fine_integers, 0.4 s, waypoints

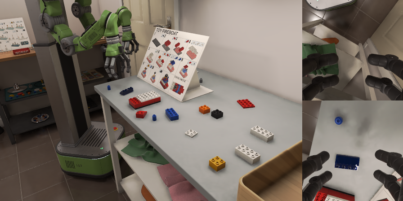R 434 -306 92, 9 -3 -100, 35 94 0, 70, tips 18 -43 145, 18 43 145, -18 43 145, -18 -43 145. L 361 105 76, 10 -3 -99, 26 97 0, 40, tips 18 28 131, 18 -28 130, -18 -28 130, -18 28 130. Base. Camera 873 -1336 469, -24 87 -44, 97 24 -7
43365,-30632,9196,5494,30013,-221,6976,1827,-4306,14503,1842,4270,14499,-1842,4291,14488,-1842,-4317,14500,36103,10491,7608,3967,30167,-267,3958,1834,2797,13094,1842,-2761,13026,-1842,-2782,13039,-1842,2771,13048,0,0,0

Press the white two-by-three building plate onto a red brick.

43470,-30707,9138,5506,30048,-128,7028,1826,-4298,14502,1842,4243,14498,-1842,4259,14486,-1842,-4288,14498,36219,10424,7590,3971,30182,-255,3915,1832,2791,13095,1842,-2713,13055,-1842,-2802,13118,-1842,2735,13057,8694,6626,-1828
